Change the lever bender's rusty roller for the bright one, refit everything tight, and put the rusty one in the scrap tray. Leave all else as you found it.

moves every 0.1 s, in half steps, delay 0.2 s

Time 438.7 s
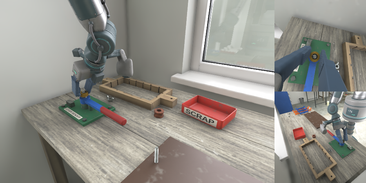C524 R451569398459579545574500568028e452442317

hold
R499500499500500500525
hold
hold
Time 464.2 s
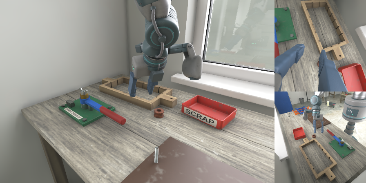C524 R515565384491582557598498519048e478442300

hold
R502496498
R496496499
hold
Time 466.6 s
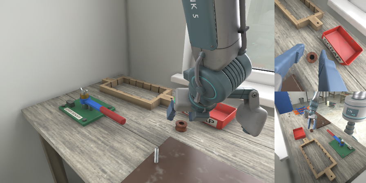C524 R539579361507576565599501488048e492449289

R494514499
R496504498
hold
hold
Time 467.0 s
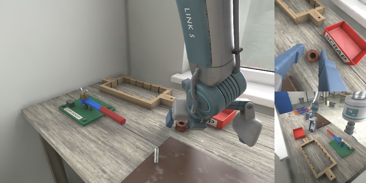C524 R538583361508575565599500488048e492452290

hold
R498498498500500500460
R498498498500500500460
R498496498500500500460
R496496498500500500465
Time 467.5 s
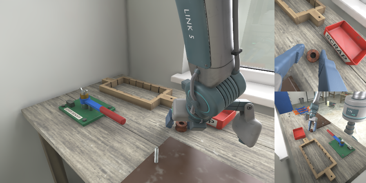C524 R538583361508576565599500488035e492453290

hold
hold
R498490500
R498478500
R496454500
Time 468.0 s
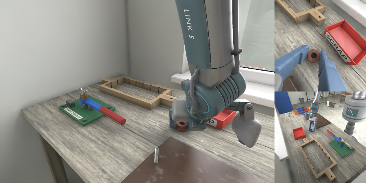C524 R538583361508576565599501488035e492452290

R496428498
R502412502500502498500
R513418509
R531436522502504500500
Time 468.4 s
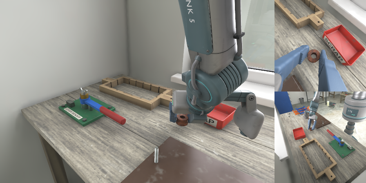C524 R538573361508576565599500488035e489443288

R551460536502508500500
R569480547504512499500
R582494558504514499500
R585500558504514499500
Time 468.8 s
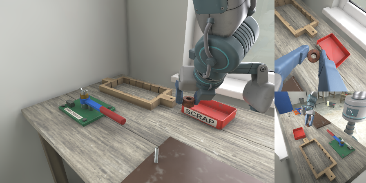C524 R546563366511575565599500484035e488443288

R577502552504514497500
R560500540503510497500
R538498528503508497500
R521496515
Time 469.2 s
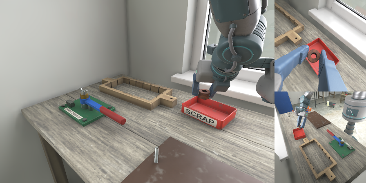C524 R562564377516574565597500475035e492455292

hold
hold
hold
hold
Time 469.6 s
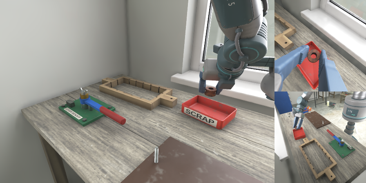C524 R567564380519573565596500473035e493458293

R497510497
R497526497
R497550497
R497564497
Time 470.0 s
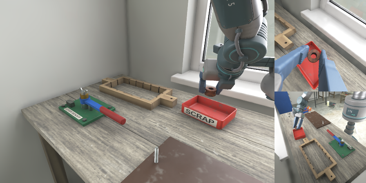C524 R567565380519573565596500473035e493460293

R495568497
R497554497
R497532497
R497516497
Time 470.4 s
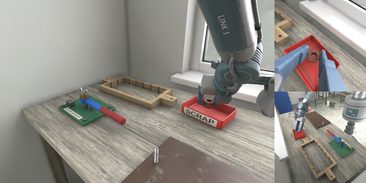C524 R567579380519573565596500473035e495470294

hold
hold
hold
hold
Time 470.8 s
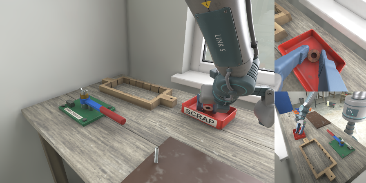C524 R567582380519573565596500473035e496472295

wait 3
R497494497500500500519
hold
hold
R496498499
R496498499
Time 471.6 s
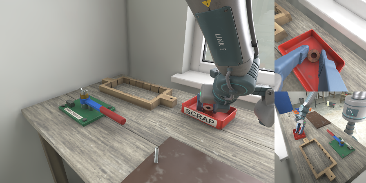C524 R567582380519573565596500473051e496472295

hold
R498494499
R501490496
R503470495
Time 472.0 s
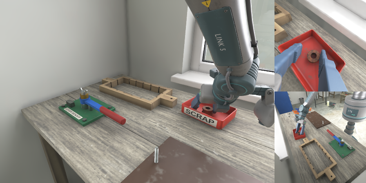C524 R567582380519573565596500473054e495472295

R503442495
R498418494
R494410485
R490410472
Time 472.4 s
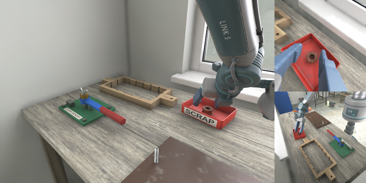C524 R568572379519573565596500473054e495465293

R487416456
R483422449
R481430447
R483442455
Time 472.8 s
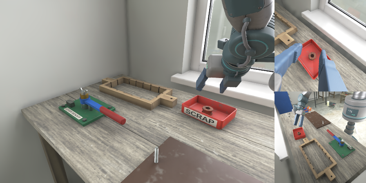C524 R566556372519573565596500472054e492448288

R488460466
R493478481
hold
hold
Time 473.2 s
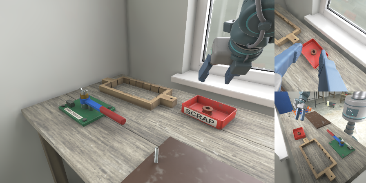C524 R564547365519573565596500472054e490438283

hold
hold
hold
hold
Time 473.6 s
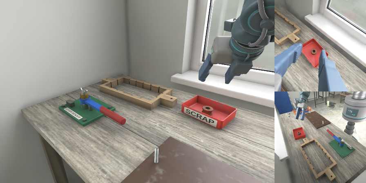C524 R564547365519573565596500473054e489438283

hold
hold
hold
hold
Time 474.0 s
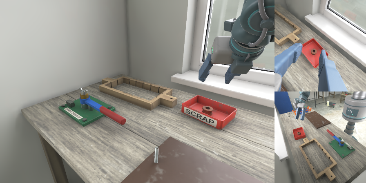C524 R564547365519573565596500473054e489438283

done
